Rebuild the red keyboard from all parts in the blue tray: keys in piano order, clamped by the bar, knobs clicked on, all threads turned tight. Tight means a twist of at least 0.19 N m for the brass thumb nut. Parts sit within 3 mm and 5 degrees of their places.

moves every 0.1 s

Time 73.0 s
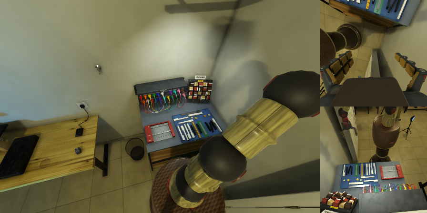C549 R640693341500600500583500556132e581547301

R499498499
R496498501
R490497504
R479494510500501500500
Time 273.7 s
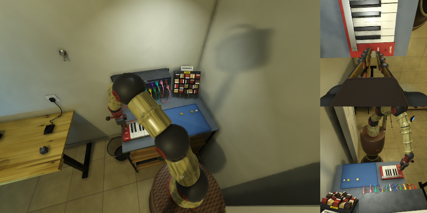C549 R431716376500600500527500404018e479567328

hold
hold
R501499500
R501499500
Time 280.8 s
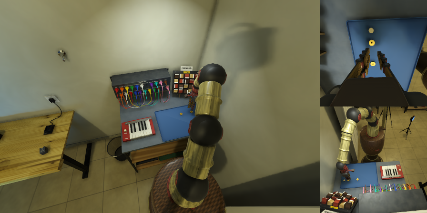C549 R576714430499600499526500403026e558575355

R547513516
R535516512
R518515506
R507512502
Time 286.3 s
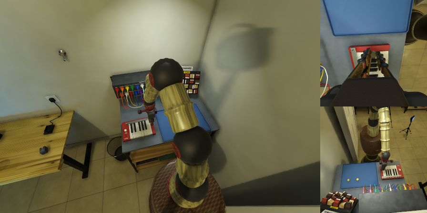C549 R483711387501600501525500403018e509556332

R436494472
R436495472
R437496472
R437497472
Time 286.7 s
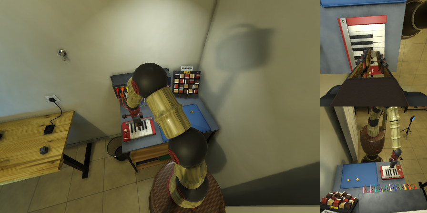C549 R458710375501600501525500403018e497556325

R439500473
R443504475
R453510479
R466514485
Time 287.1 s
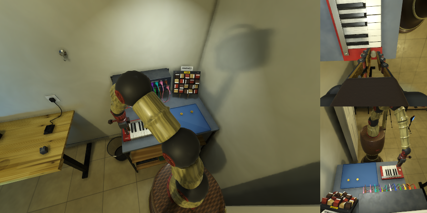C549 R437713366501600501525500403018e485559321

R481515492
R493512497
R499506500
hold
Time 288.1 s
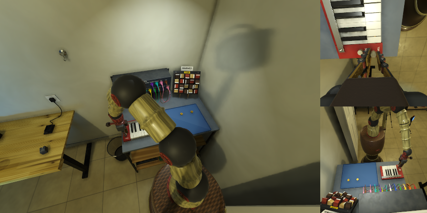C549 R434717365500600500525500403018e480564321

R502498501
hold
R502498500
hold
R502500499500500500490
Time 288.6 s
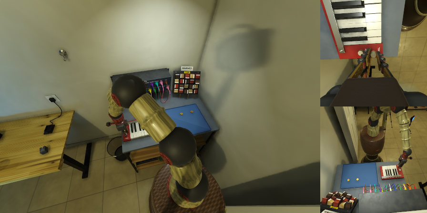C549 R434718365500600500525500403018e481564322

R501501499
R501503499500499499500
R501503499
R501504499
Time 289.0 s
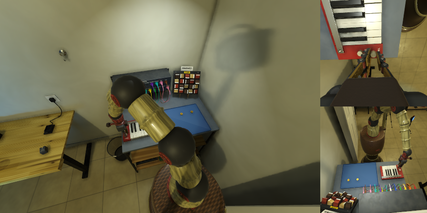C549 R434719365501600500526500403018e479565322

R501503499
R502503499
R502503499
R502504500
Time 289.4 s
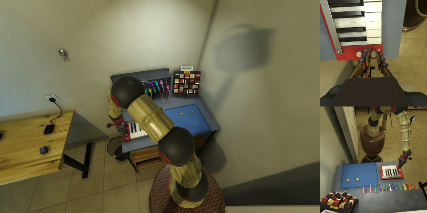C549 R434721364501600500526500403017e479566323

R501504500
R501504500
R501504499
R502504499
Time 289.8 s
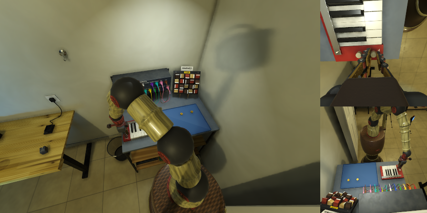C549 R434723365501600500526500403017e478567323

R502506499
R502508499
R502510499500500500500
R503512498
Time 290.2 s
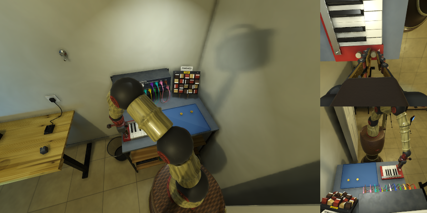C549 R433723365501600500526500403017e477568324

R501499500
hold
hold
hold
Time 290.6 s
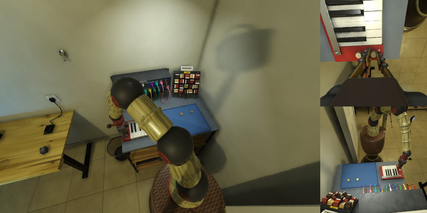C549 R434723365501600500526500403017e478567324

hold
hold
R501499500501500500510
R501498500501500500508
hold
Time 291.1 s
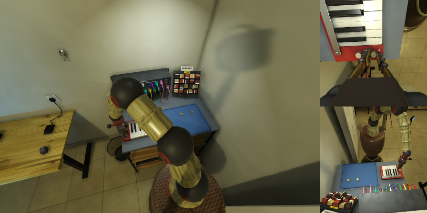C549 R434723364501600500526500403017e478567323

hold
hold
hold
hold
R502498499
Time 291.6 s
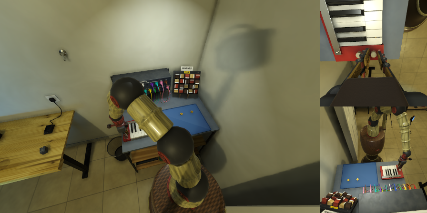C549 R434723365501600501526500403026e478567323

hold
hold
hold
R501493500
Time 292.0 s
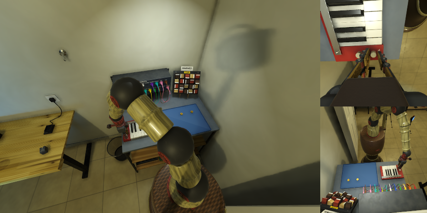C549 R434723364501600501526501403026e478567323

R503487500500500500508
R510479504500497501500
R521477509500492500500
R535478517500483500500
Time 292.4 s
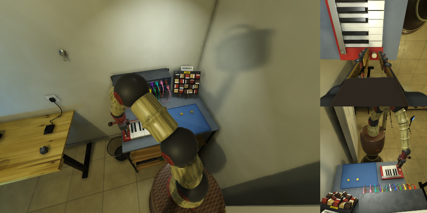C549 R439715367500600501533501406033e483562322

R546484523499476500500
R555490527499470500500
R558493529500468500500
R560497528500467500500
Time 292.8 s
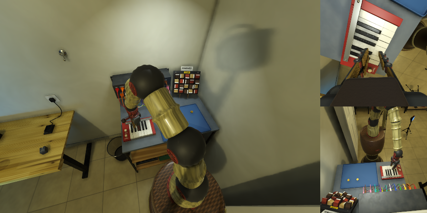C549 R460712378499600500568501427034e495558326

R560498529501467500500
R561499529501466499500
R560499529501466499500
R560499530500466499500
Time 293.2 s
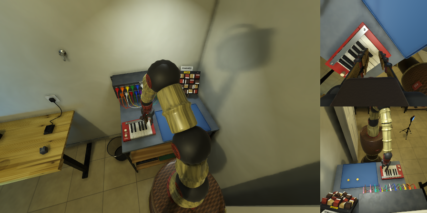C549 R483712389499600500594501465034e507557332

R560500530500467499500
R560499530501467499500
R560499529501467499500
R559499530501466499500
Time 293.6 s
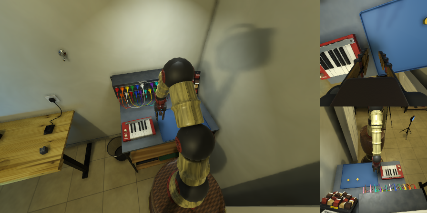C549 R507712401499600500600501510034e519559338

R559500530501466499500
R559500529501466499500
R559500529501467499500
R559501529501467499500
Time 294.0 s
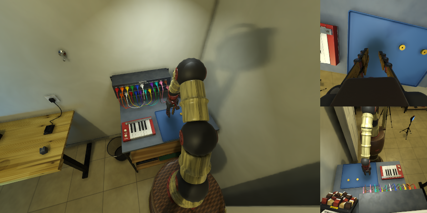C549 R530713413499600500585501553034e532562344

R558503529501467499500
R553506527501469499500
R547509524501473499500
R536512519501479499500
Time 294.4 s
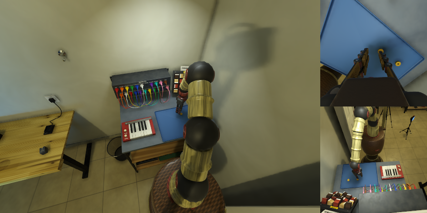C549 R550716423499600499557501582034e542569351

R527515513501486499500
R514514507501493499500
R506511503
R500505500
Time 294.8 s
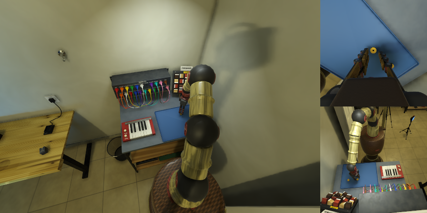C549 R556722426499600500549501587034e547575355

hold
hold
hold
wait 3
R499498498
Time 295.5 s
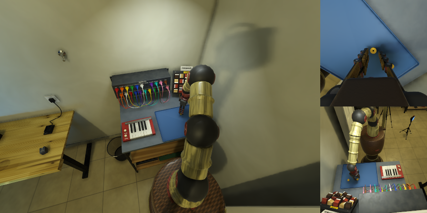C549 R556722426500600500549500587034e547575355

R499498497
hold
hold
hold
R499503500
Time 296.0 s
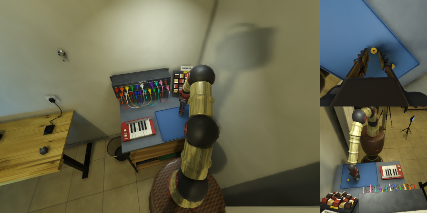C549 R556722426500600500549500587034e546575355

R498509500500499500500
R498516500
R499518500
R500514499
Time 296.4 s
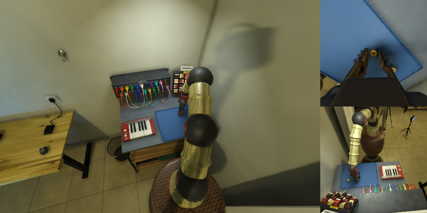C549 R555728426500600500548501587034e547579358

R500508498500500500486
R500503498
hold
hold
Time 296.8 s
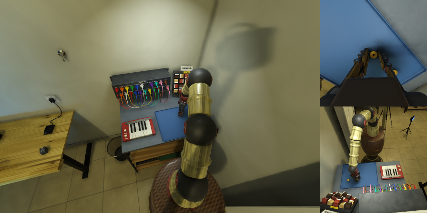C549 R555731426500600499548501587033e547581359

hold
hold
hold
hold
R500498499501500500495
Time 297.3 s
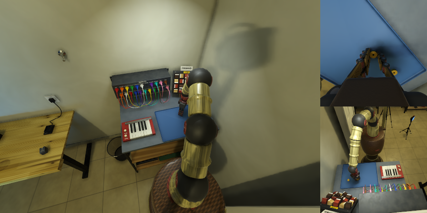C549 R555731426500600499548501587023e547581359

hold
hold
hold
R499492498
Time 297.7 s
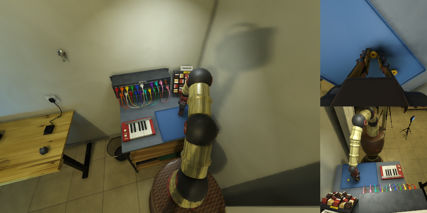C549 R555731426500600500548500587023e547581359

R498485498
R490477496500496499500
R478473493499491500500
R461473490500482500500
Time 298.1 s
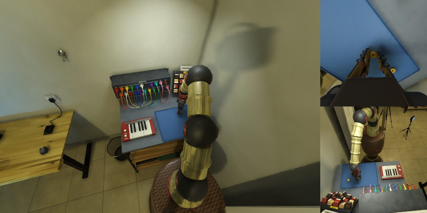C549 R549723425500600500541500591023e544576355

R448477486500474500500
R439483483500468500500
R435486483499466500500
R434490482499465501500
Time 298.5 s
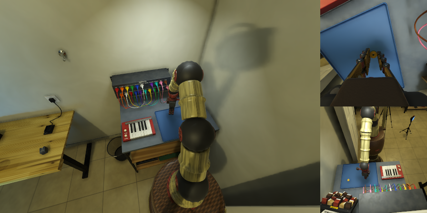C549 R526716419501600500499500600023e532568350

R433491483500465501500
R433492482500466501500
R433491482500466501500
R433492482499465501500
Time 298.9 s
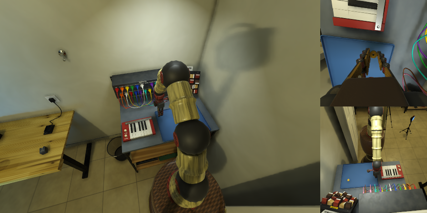C549 R499714412501600500453500588023e518565345

R433492482499465501500
R433492483500466501500
R433492483500466501500
R433492482500465501500
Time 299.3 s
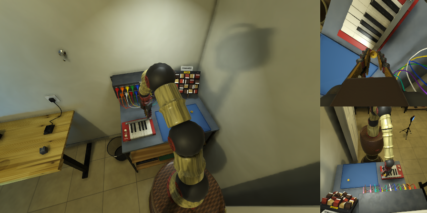C549 R473711406501600500417501556023e505565340

R434492482500465501500
R434494482500466501500
R434495484500466501500
R438499485499468501500
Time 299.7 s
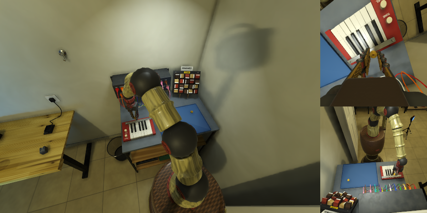C549 R447709399501600501401501512023e491567336

R444503486499471501500
R456508488499478502500
R467512492500485502500
R483513495500492501500
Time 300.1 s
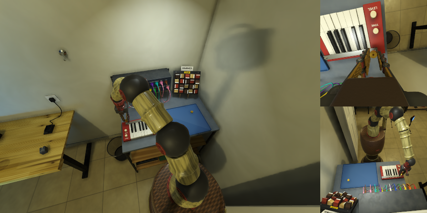C549 R430713395501600500401501484023e482573335

R494511498
R500505500
R501501500
hold
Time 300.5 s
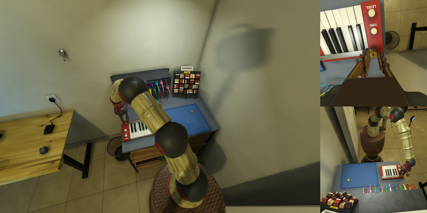C549 R429716394501600500402501483023e479575335

hold
hold
R502498500
R503498500
hold
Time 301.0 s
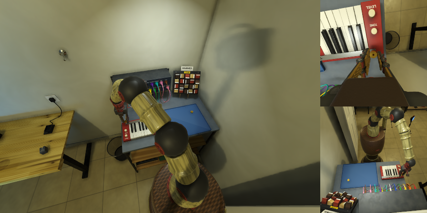C549 R429716395501600500402501483023e480575335

R503498500
hold
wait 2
R501500500
R501502500
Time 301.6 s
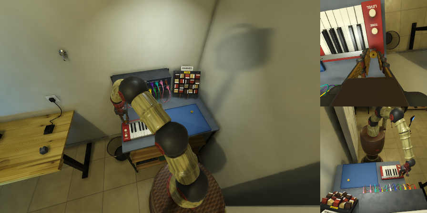C549 R429716395501600500402501483023e480575336

R501503500
R501503500
R501503499
R502504499
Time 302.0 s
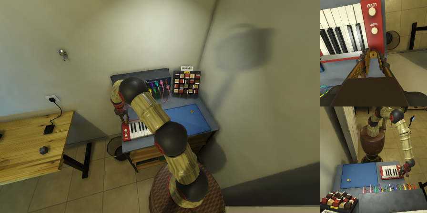C549 R429718395501600500402501483023e479577336

R501503499501500501500
R501503500
R501502500
hold
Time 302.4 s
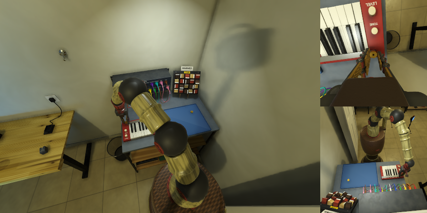C549 R429720395500600501402500483023e479577337

R501498500
hold
hold
hold
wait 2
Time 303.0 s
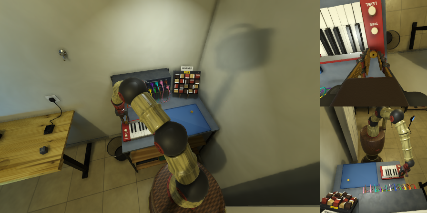C549 R429720395500600501402500483023e479577337

R501498500500510500500
R501498500499522500500
R501498500499539500500
R502498500500552500500
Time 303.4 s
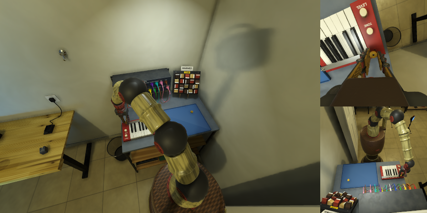C549 R429720395500600500401500511023e479578337

R502498500501560500500
R502498500500561500500
R502498500500561500500
R502498500500561500500
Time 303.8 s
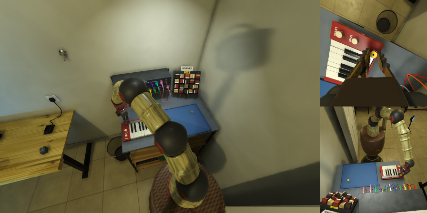C549 R429720395500600500433500574023e479577337

R502498500500562500500
R502498499500562500500
R502498499500562500500
R502498499500561500500
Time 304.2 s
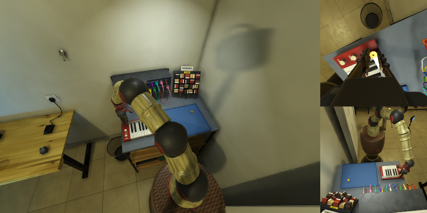C549 R430720395500600500521500598023e479577336

R502498499499562500500
R502498499499559500500
R501498499500546500500
R501498499500531500500
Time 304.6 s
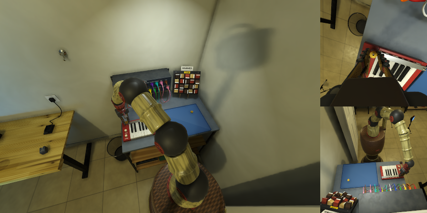C549 R430720395500600500584500555023e479577336

R501498499500523500500
R501498499500521500500
R501498499500520500500
R501498499500522500500
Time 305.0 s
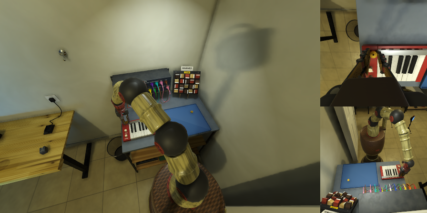C549 R430720395500600500596500527023e479577336

R501498499500536500500
R501498499500551500500
R501498499500559500500
R501498499500561500500
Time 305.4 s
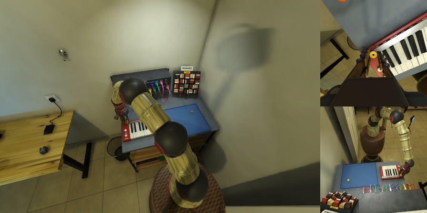C549 R430720395500600500594500466023e479577336

R501498499500561500500
R501498500500562500500
R501498500500562500500
R501498500500562500500
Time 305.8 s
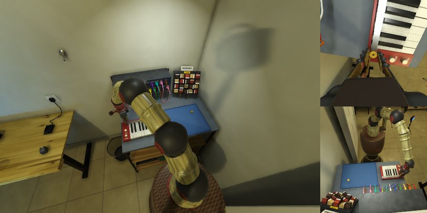C549 R430720395500600500547500412023e479578336

R501498500500561500500
R501498500500559500500
R501498500500548500500
R501498500500534500510
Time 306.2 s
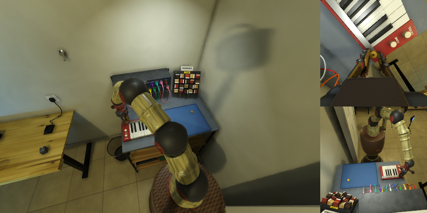C549 R429720395500600500461500408023e479578337

R501498500500515500506
R501498500500500500500
R501498500500492500500
R501498500500491500500
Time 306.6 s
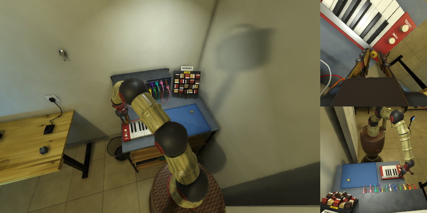C549 R429720395500600500453500412029e479578337

R502498499500491500500
R502498499500488500500
R502498499500470501500
R501499500500450501500
